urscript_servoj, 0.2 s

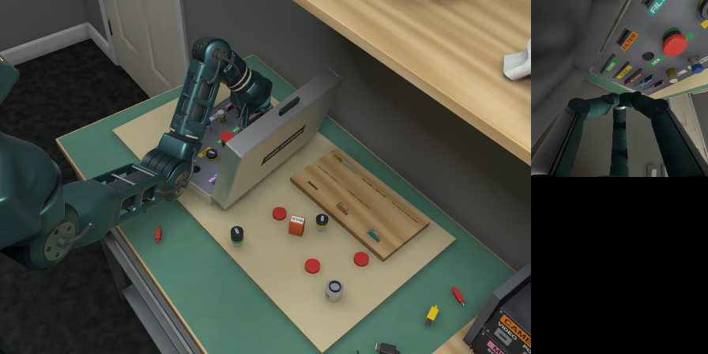R joints -28 54 84 -37 -111 -90, 643 245 1031, 44 33 -84, -34 92 19, 2, tips 0 -8 152, 6 4 152, -11 7 153. Torso joints 604. Base. Camera 92 -593 1900, 38 55 -75, 83 -55 1
servoj([-0.4898, 0.9424, 1.4698, -0.6410, -1.9303, -1.5634])
rq_move(251)
set_thumb([0.000, -0.008, 0.152])
set_index([0.006, 0.004, 0.152])
set_middle([-0.011, 0.007, 0.153])
set_torso([0.604])
set_base([0.000, 0.000, 0.0000])

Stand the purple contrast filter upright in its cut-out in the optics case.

servoj([-0.5251, 0.8542, 1.6099, -0.6999, -1.9296, -1.8929])
rq_move(255)
set_thumb([0.000, 0.000, 0.148])
set_index([-0.004, -0.003, 0.146])
set_middle([0.002, 0.000, 0.146])
set_base([0.000, 0.000, 0.0002])
